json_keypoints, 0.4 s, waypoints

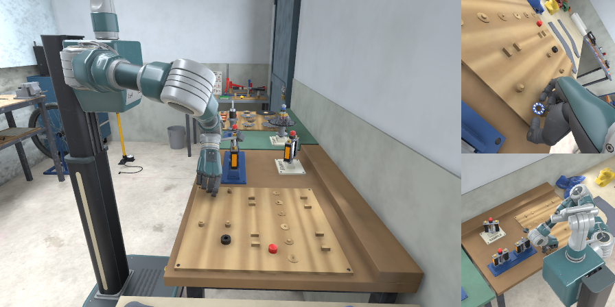R 390 -137 -3, -12 -3 -99, 21 -98 0, 21, tips 17 22 106, 17 71 108, 6 44 74, -10 40 66, -22 40 60. Base. Camera 498 -869 440, -6 92 -38, 100 7 1
{"arm": {"points": [404.9, -133.8, 116.3, 386.1, -117.1, -2.7, 394.6, -156.7, -2.7], "thumb": [16.5, 22.1, 106.4], "index": [16.9, 71.3, 107.7], "middle": [6.0, 43.9, 74.0], "ring": [-9.9, 40.3, 65.9], "little": [-21.7, 39.6, 59.6]}, "base": [0.0, 0.0, 0.000]}

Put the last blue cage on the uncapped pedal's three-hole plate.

{"arm": {"points": [405.0, -133.8, 116.4, 387.2, -121.8, -2.6, 393.7, -152.2, -2.7], "thumb": [17.4, 27.6, 106.4], "index": [17.7, 62.4, 107.8], "middle": [6.0, 43.9, 73.8], "ring": [-9.9, 40.3, 65.8], "little": [-21.5, 39.6, 59.6]}}
